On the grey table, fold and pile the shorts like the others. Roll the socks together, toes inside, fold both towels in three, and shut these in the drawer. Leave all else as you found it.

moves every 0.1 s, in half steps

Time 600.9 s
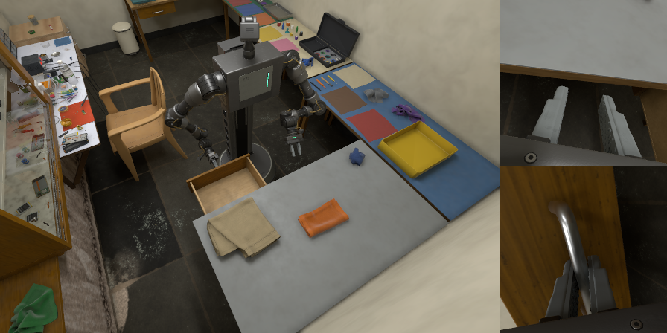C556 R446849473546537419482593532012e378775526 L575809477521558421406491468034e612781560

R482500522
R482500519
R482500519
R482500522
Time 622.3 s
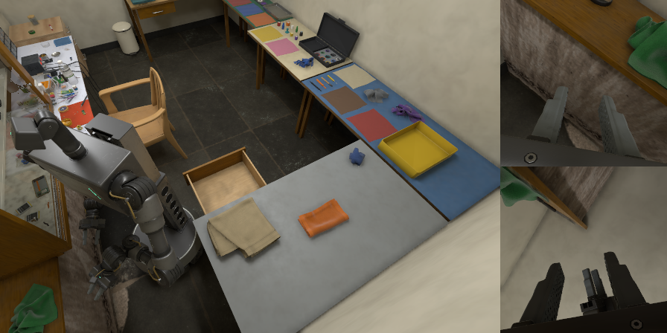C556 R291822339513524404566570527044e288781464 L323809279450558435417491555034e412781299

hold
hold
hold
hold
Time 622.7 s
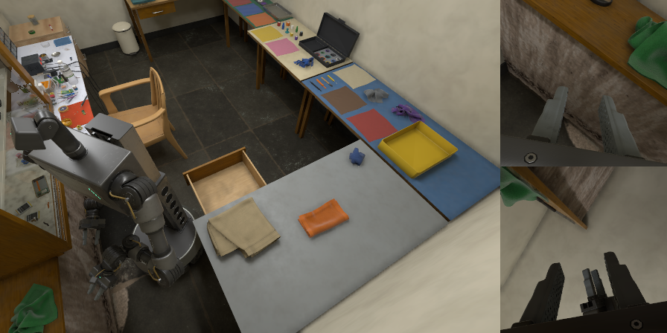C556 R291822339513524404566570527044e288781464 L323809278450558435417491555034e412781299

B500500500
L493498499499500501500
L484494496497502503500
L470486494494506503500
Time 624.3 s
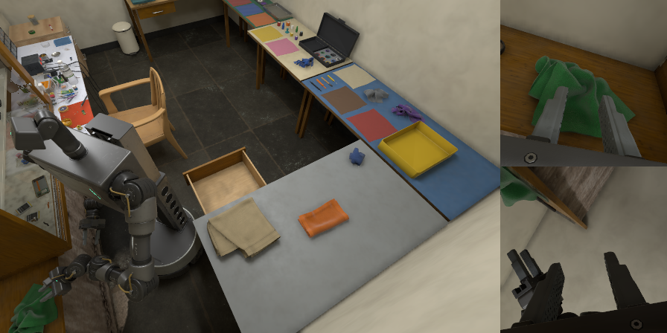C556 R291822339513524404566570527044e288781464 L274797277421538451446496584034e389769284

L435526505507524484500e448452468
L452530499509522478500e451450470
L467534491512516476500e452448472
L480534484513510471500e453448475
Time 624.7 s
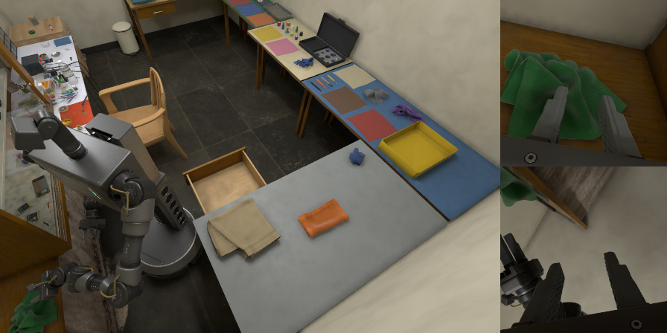C556 R291822339513524404566570527044e288781464 L261803277421551467460497592034e379759278

L495534479513506468500e454450479
L506528473515502467500e457450482
L517524470513496468500e460452484
L524518468512492470500e461454488
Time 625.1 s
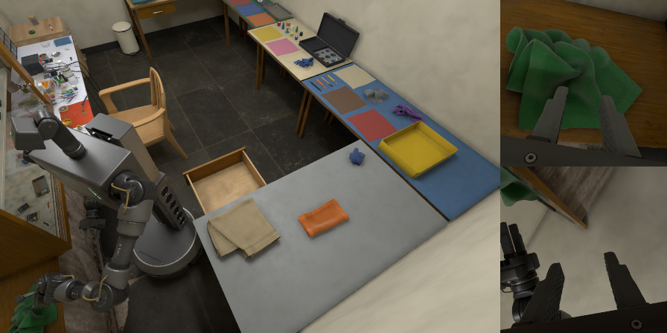C556 R291822339513524404566570527044e288781464 L262809272433569474461497592034e370749274

L529514469510490471500e466456490
L529508472509490473500
L530504474506490476500
L526500478506490481500
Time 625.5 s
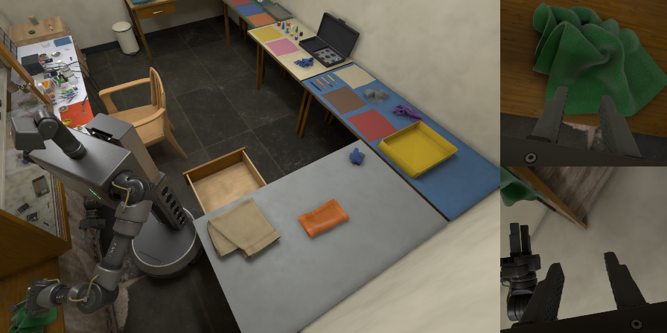C556 R291822339513524404566570527044e288781464 L267811267449582475454498589034e365742273

L523498481505492486500
L517498488502494489500
L511498494501496493500
hold
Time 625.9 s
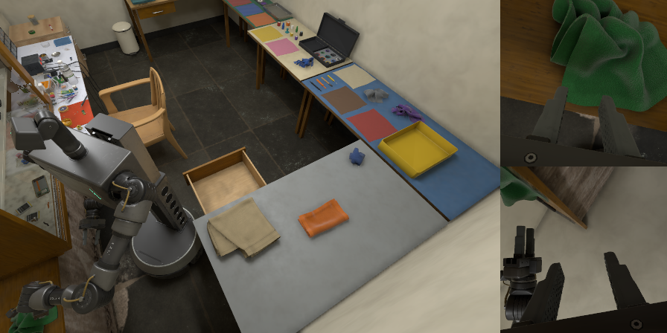C556 R291822339513524404566570527044e288781464 L271811264456586475450500586034e362740272

hold
L500502500500500500508
L499510499
L499520501
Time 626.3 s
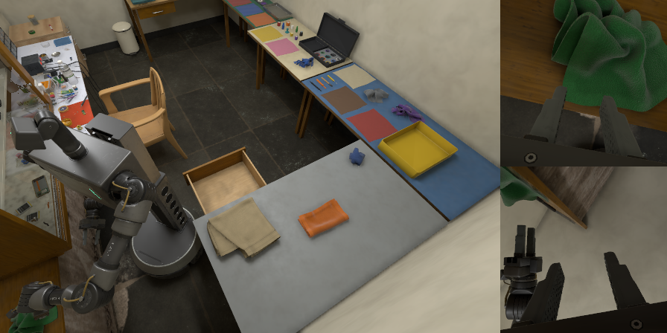C556 R291822339513524404566570527044e288781464 L271812264457586475449500586042e362740273

L499532501
L499542499
L499548499
L499548499
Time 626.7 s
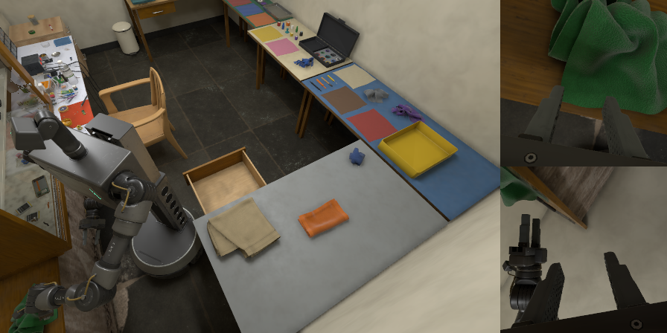C556 R291822339513524404566570527044e288781464 L271821264457587475450500586042e362744275

L500548500
L500546500
L500538500
L500528500
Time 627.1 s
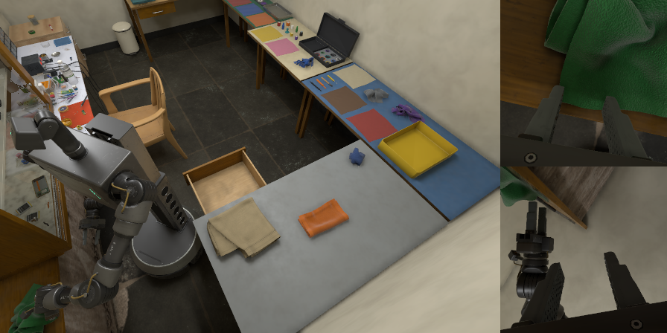C556 R291822339513524404566570527044e288781464 L271829263457587475449500586042e361749277

L499514499
L500506500
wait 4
L500500500
L500502500
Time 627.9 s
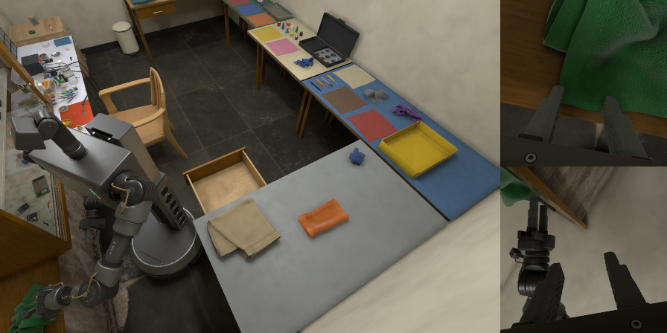C556 R291822339513524404566570527044e288781464 L271830263457586475449500586042e361750278

L499504499
L497504500
L497504500
L499504499
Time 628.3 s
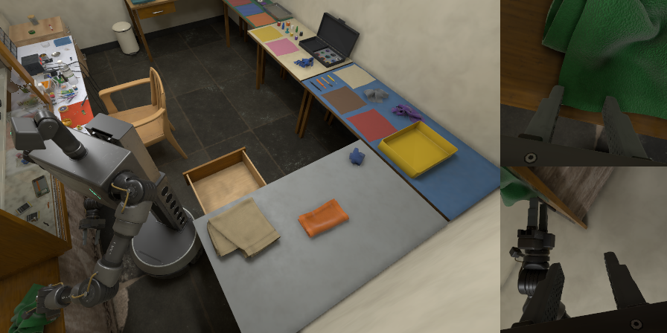C556 R291822339513524404566570527044e288781464 L270831263457586475449500586042e360750278

L499504499
L499504499
L499504499
L499504499
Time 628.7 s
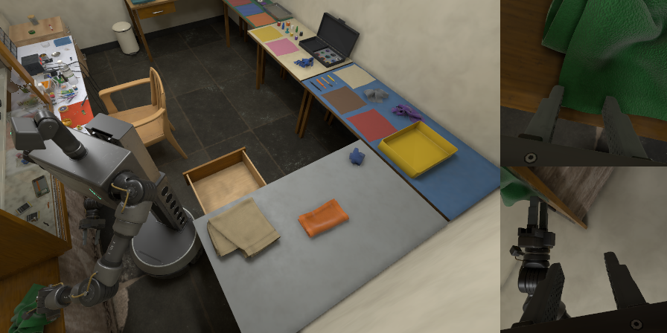C556 R291822339513524404566570527044e288781464 L270832263457586475449500586042e360750279

L497504500
L497504500
L499504499
L499502499
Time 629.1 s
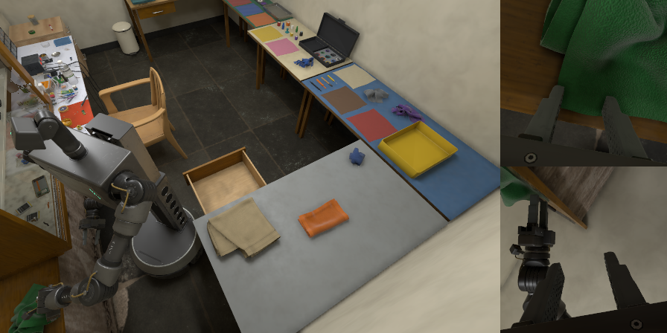C556 R291822339513524404566570527044e288781464 L269833263457586475449500586042e359751279

hold
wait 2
L499500499
L496502499
L496504499
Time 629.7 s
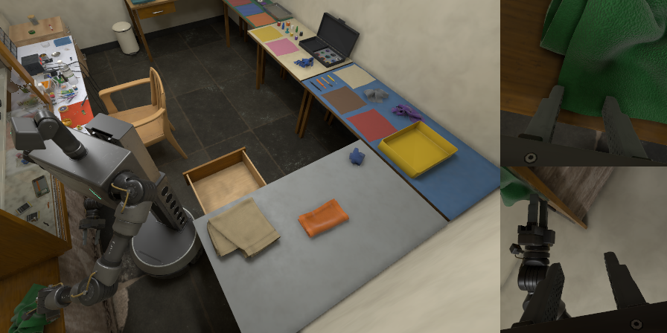C556 R291822339513524404566570527044e288781464 L269833262457586475449500586042e359751279

L496504499
L497504497
L497506497
hold
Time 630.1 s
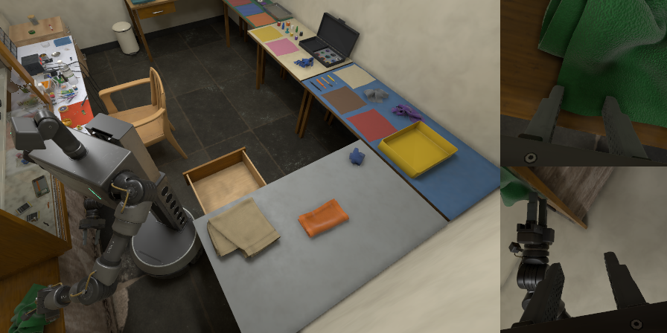C556 R291822339513524404566570527044e288781464 L268834262456586475449500586042e357751280

L500504500
L500504500500502497500
hold
hold
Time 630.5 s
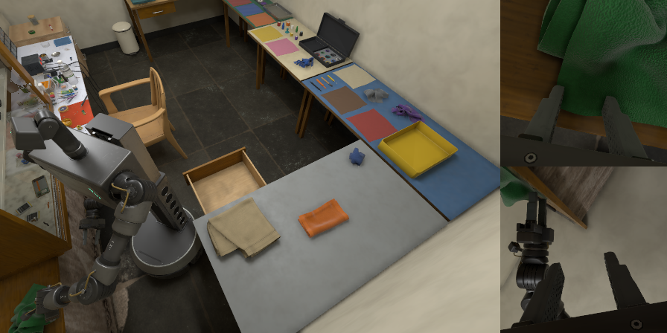C556 R291822339513524404566570527044e288781464 L268834262457587475450500587042e357751280

L500504500500500500500
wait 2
L500506500500500500490
L500506500500500500490
L500506500500500500490
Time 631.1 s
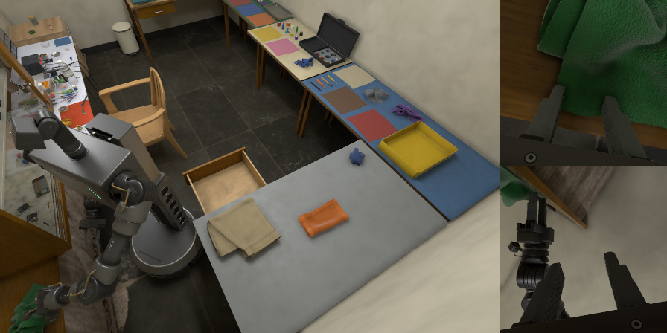C556 R291822339513524404566570527044e288781464 L268834262457587475450500587034e357751280

L500506500501500499490
L500506500501500499490
L501506499500500500490
L501506499500500500490
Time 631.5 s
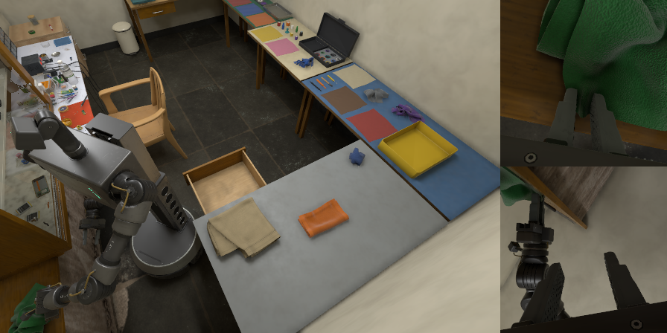C556 R291822339513524404566570527044e288781464 L268834262457587475450500586014e357751280

L503508500500500500493
L501506501501500499494
hold
L501508499
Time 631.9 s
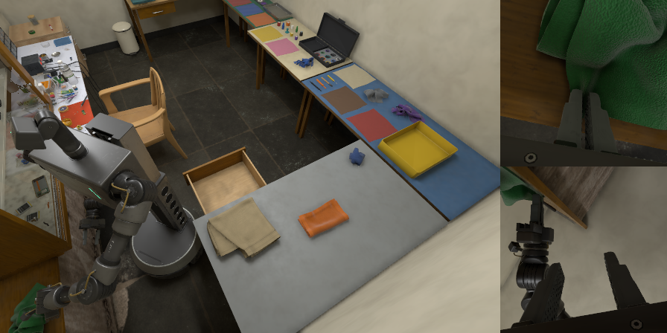C556 R291822339513524404566570527044e288781464 L268834262457587475450500586006e357751280

hold
L503506500499500499490
hold
L501508499
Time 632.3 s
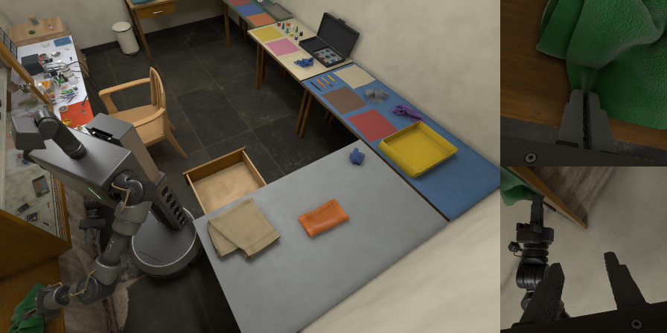C556 R291822339513524404566570527044e288781464 L268834262457587474450500586004e357751280

hold
hold
hold
hold
L501506499
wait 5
L501508499
hold
hold
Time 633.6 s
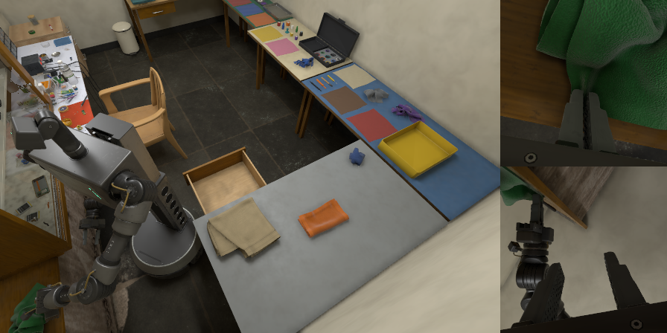C556 R291822339513524404566570527044e288781464 L268834262457587474450501586004e357751280

hold
L501506499
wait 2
L501492499
L503480500501500499500
L503462500503500497500
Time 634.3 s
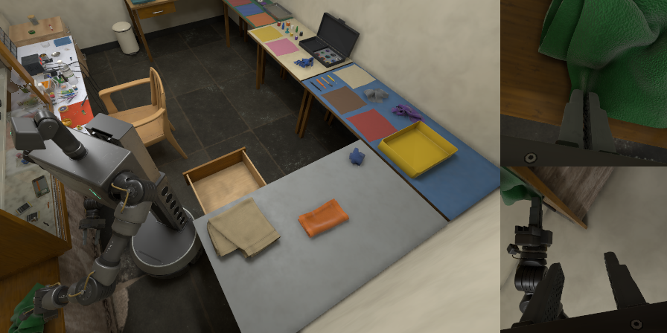C556 R291822339513524404566570527044e288781464 L268831262458587475450500586004e357750279

L501448501503500497500
L501438501503500497500
L501436501504500496500
L503438500505496494500
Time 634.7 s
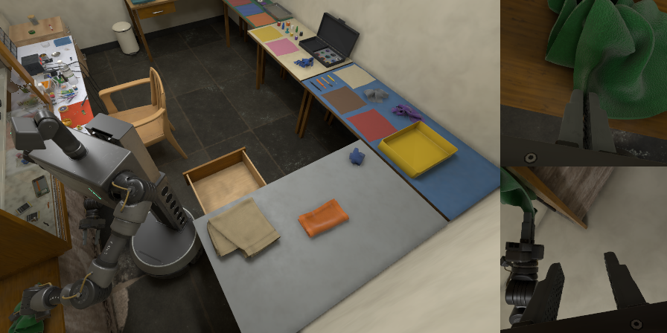C556 R291822339513524404566570527044e288781464 L269821262459588476450500586004e357743276

L503440503504494493500
L503438503505494491500
L503438503505494491500
L506438500507494493500
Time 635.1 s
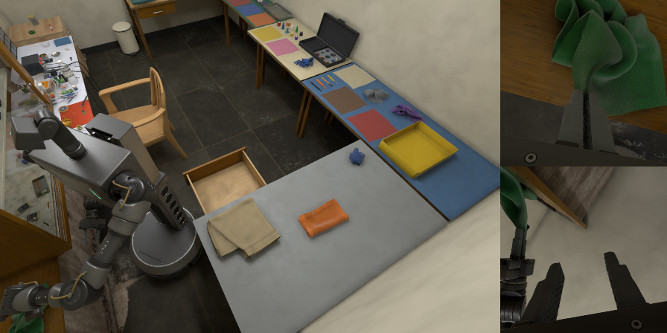C556 R291822339513524404566570527044e288781464 L269807263465591478446500584004e354736274

L504438501504494493500
L504438501505494491500
L503438503505494491500e476436497
L504438501507494493500e483418492
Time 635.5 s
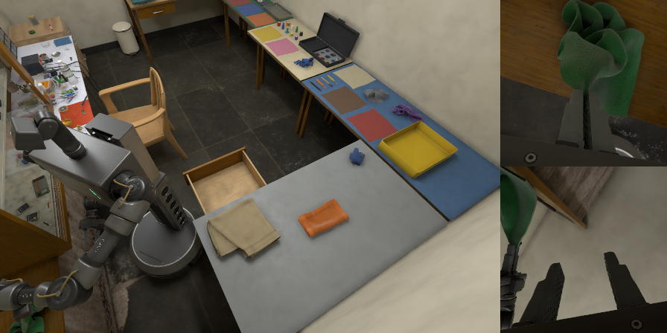C556 R291822339513524404566570527044e288781464 L270794263471594480443499582004e351726273

L507438501504494493500e483414495
L507438501505492491500e483414501
L506440503505492491500e482418505
L506440503507494493500e485426508
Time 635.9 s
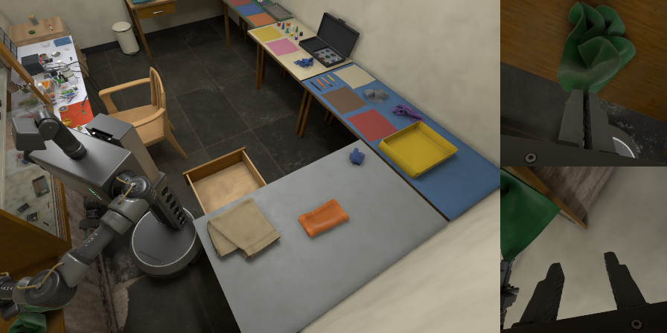C556 R291822339513524404566570527044e288781464 L271782264477596482439500579004e347709273

L507438504505492494500e489426509
L509438503505484494500e489432512
L511440502505476494500e489436514
L513438504507470496500e491432516
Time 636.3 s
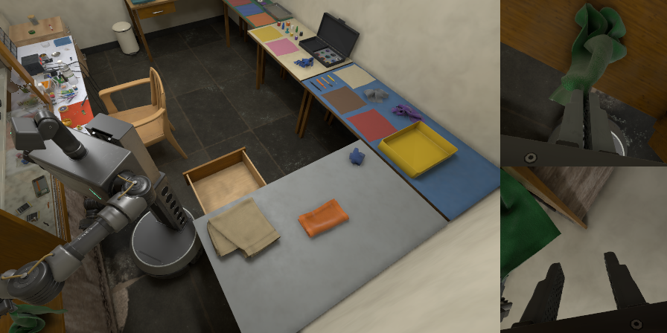C556 R291822339513524404566570527044e288781464 L273769264482597484430499571004e345695275

L514438505506466497500e495430517
L517436505506464497500e498428520
L520436508506464497500e501426523
L524438509507464498500e504428523
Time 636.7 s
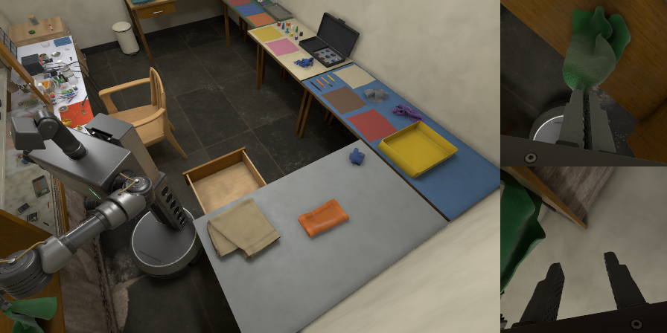C556 R291822339513524404566570527044e288781464 L277757266488598484415498552004e345680279

L524438509507464498500e508428524
L527438509507464496500e509430528
L526438511507464496500e509432531
L527440512506464497500e511436529
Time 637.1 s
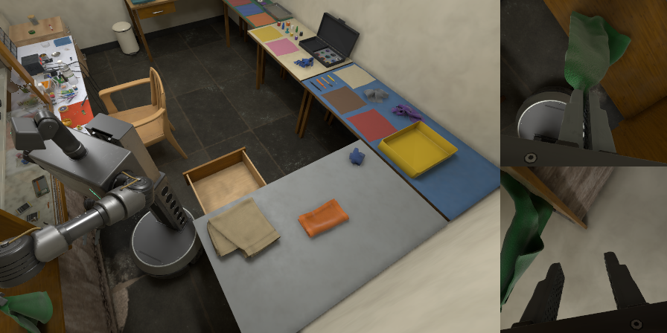C556 R291822339513524404566570527044e288781464 L282744268493599486404498529004e346666284

L527442512506464497500e512438531
L529446513506464497500e514446529
L527448512508464497500e512454528
L527452512508464497500e512458525
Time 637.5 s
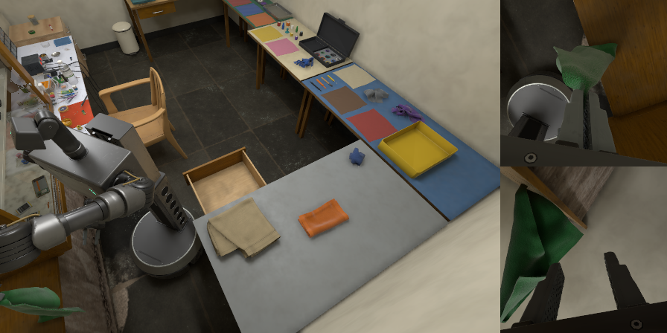C556 R291822339513524404566570527044e288781464 L287733270498599490400499504004e349655290

L526454511506464497500e512460525
L524458512504464498500e515464522
L524460512503464500500e519470515
L524460512504464501500e523472513
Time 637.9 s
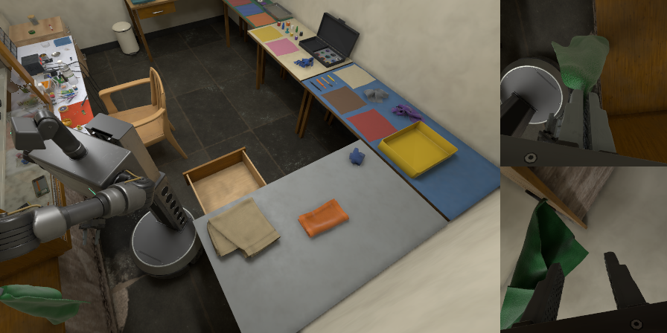C556 R291822339513524404566570527044e288781464 L292725273501600492402499480004e352647294

L524462512503464503500e525470515
L524464512503464503500e524472512
L526462513503464500500e524474512
L526464513503462500500e525472515
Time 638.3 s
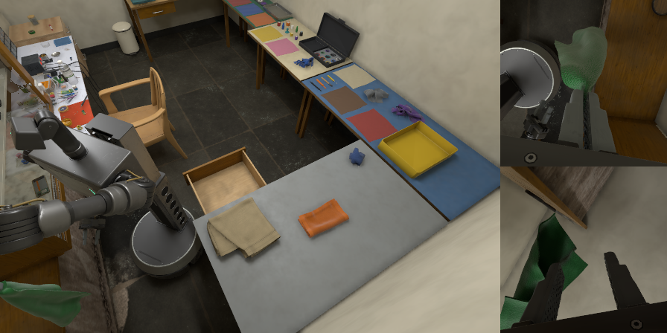C556 R291822339513524404566570527044e288781464 L297718275501600494409498459004e358642296

L525466515504462501500e524476512
L524468512503464503500e527480506
L526470513503464503500e529482508
L526470513501464501500e526478513
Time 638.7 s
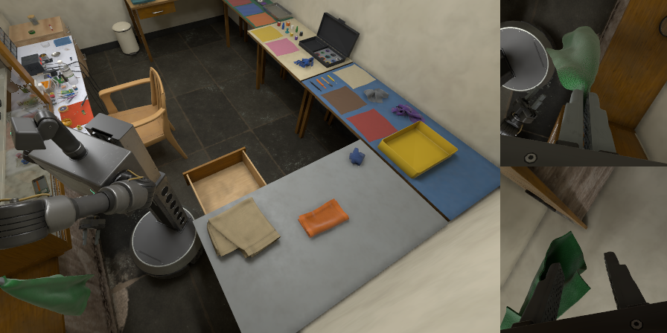C556 R291822339513524404566570527044e288781464 L302711278500600497424498435004e363637299

L526470513503464500500e526480513
L523472513503464500500e526480511
L522476512504464501500e527480512
L523476511503464503500e527484509
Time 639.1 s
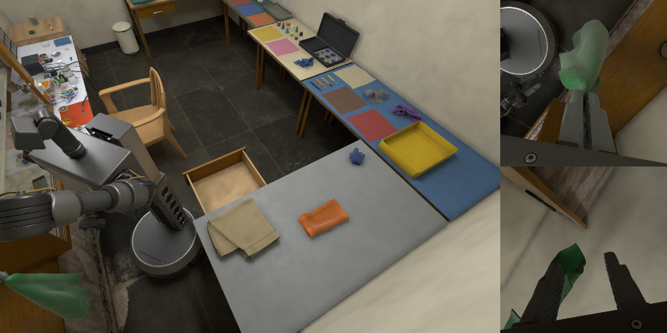C556 R291822339513524404566570527044e288781464 L307706281500600499443499418004e368633301

L523476511503462503500e528490505
L523478511501462501500e524488506
L522480509501464499500e522484512
L520482511501464499500e520486511
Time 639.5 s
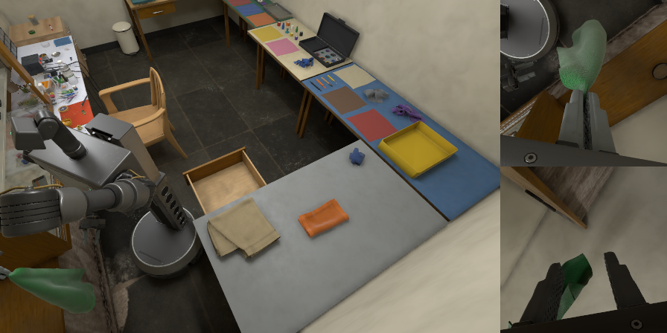C556 R291822339513524404566570527044e288781464 L312702283500600500465500406004e374630303

L519482509500464500500e520492508
L520482508500464500500e521494504
L520482508500464500500e519490509
L520484508500464500500e519486515
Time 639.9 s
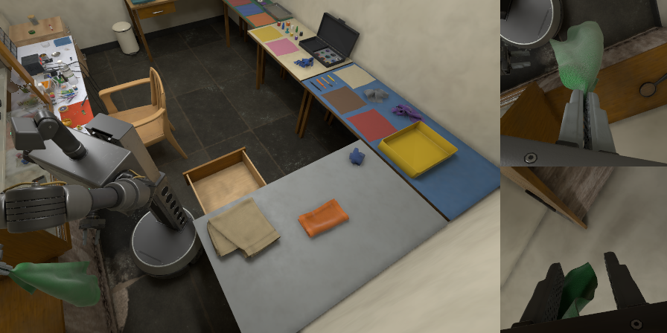C556 R291822339513524404566570527044e288781464 L315698284500600500490500401004e378628304

L519486509500462500500e519488512
L519486509500462500500
L517486508500464500500
L519488506500464500500e516492509
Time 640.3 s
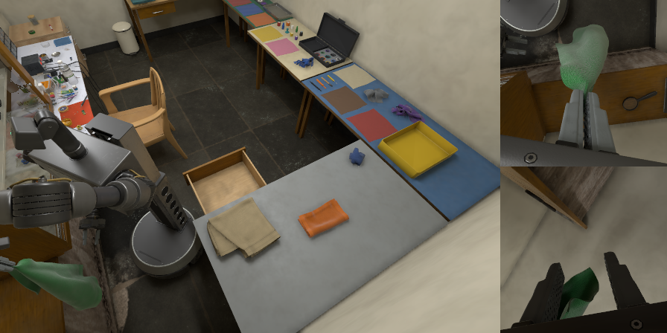C556 R291822339513524404566570527044e288781464 L319695286500600499515500401004e382627306

L519488506501464499500e517488516
L517488508500464500500e516492512
L516490507500464500500e516496504
L513494504500470500500
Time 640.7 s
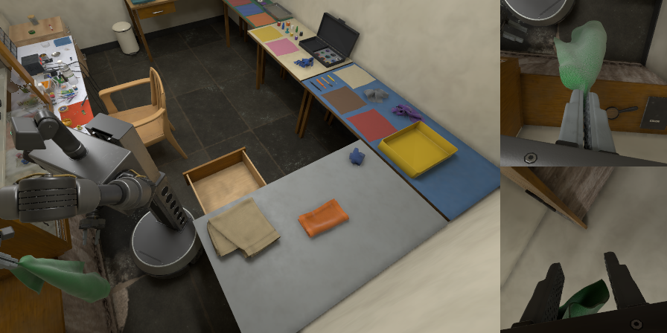C556 R291822339513524404566570527044e288781464 L322693288500600499539500408004e385625308

L510496501500478500500
L504498501500488500500
hold
hold
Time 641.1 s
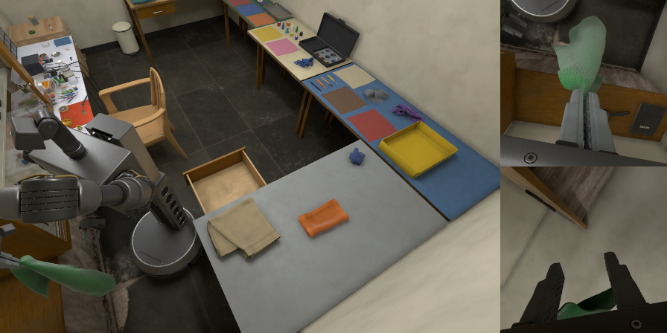C556 R291822339513524404566570527044e288781464 L323693288500600499545500411004e386625308

hold
hold
hold
hold
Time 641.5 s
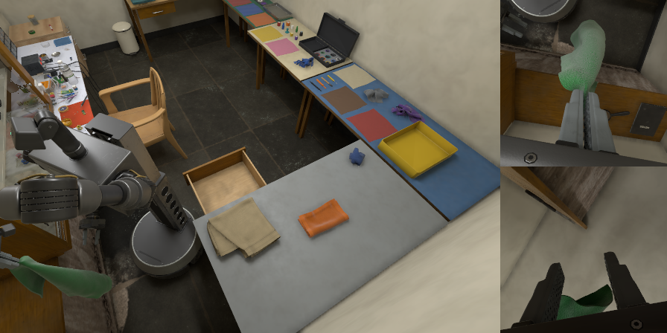C556 R291822339513524404566570527044e288781464 L323693288500600499545500411004e386625308

L501500501
hold
hold
hold
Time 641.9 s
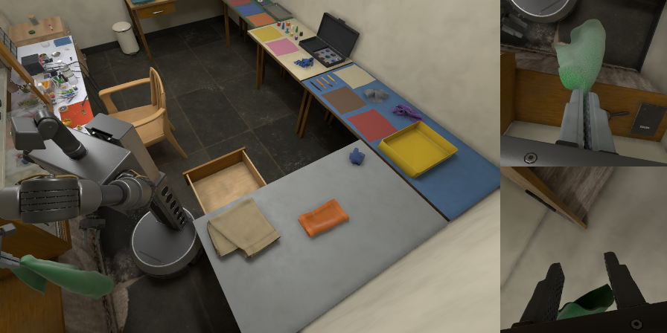C556 R291822339513524404566570527044e288781464 L323693288500600499545500411004e386625307

hold
hold
hold
hold
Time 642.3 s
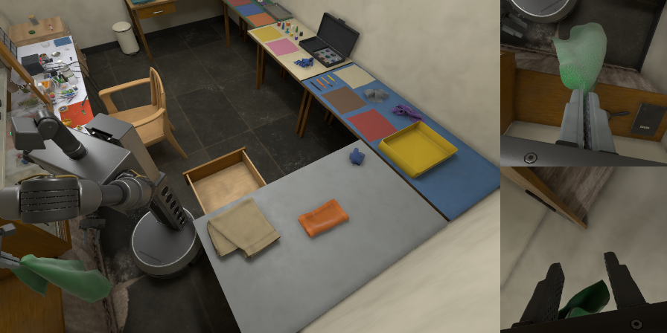C556 R291822339513524404566570527044e288781464 L323693288500600499545500411004e386625307

hold
hold
hold
hold
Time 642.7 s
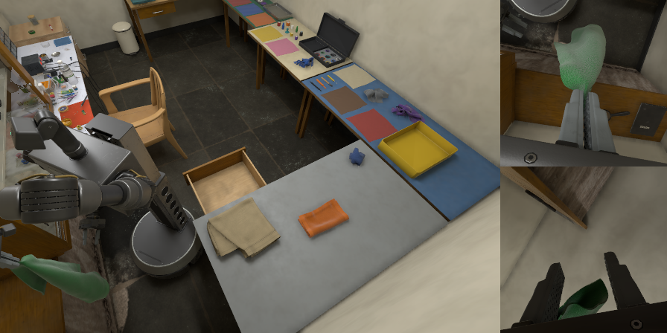C556 R291822339513524404566570527044e288781464 L323693288500600499545500411004e386625307

hold
hold
hold
hold
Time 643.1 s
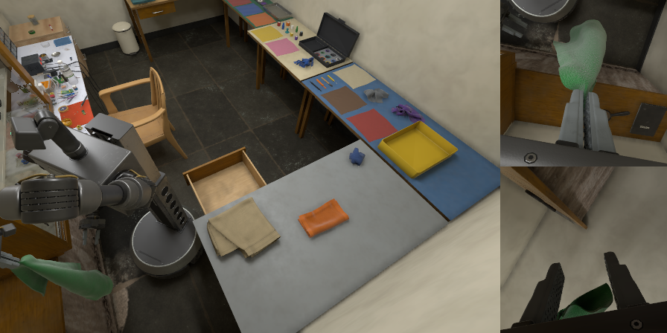C556 R291822339513524404566570527044e288781464 L323693288500600499545500411004e386625307

hold
hold
hold
hold
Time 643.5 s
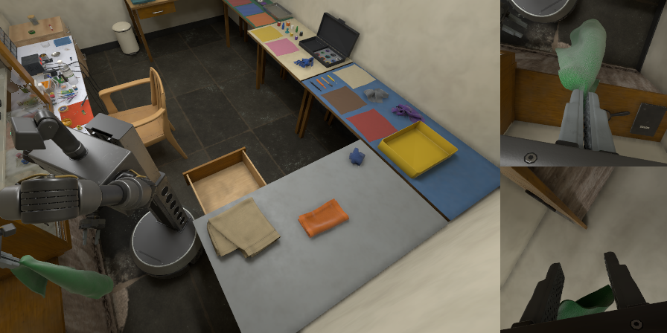C556 R291822339513524404566570527044e288781464 L323693288500600499545500411004e386625307

hold
B499500502
B497500511
B494500525
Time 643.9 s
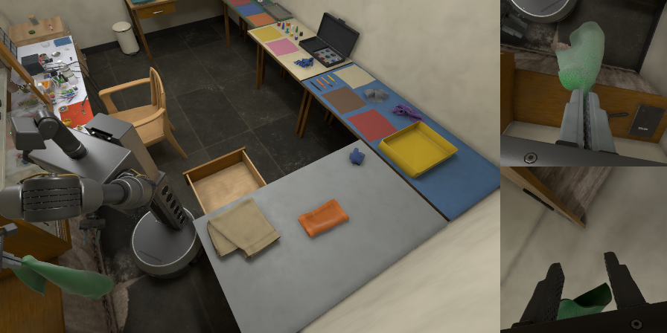C556 R292822339516524404566570528044e288781464 L326693288500600500547500412004e388625309

L504498501 B491500539
B488499551
R503500500 B485499561
L504498501500498500500 B483499567
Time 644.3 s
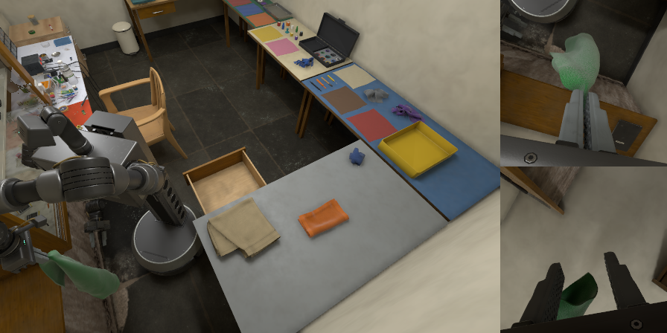C556 R305822337531524408560570539044e280781460 L346693293500600500561500421004e402625321

B483499571
B483499573
B483499571
B484499565
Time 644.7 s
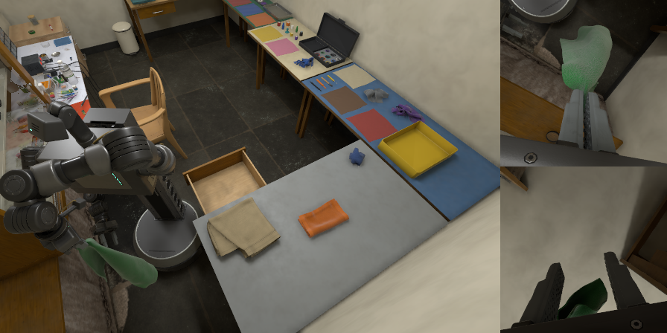C556 R321822338550524417550570551044e270781453 L372693304500600500577500436004e420625344

B486499557
L497500500 B488499547
B491500535
B495500520
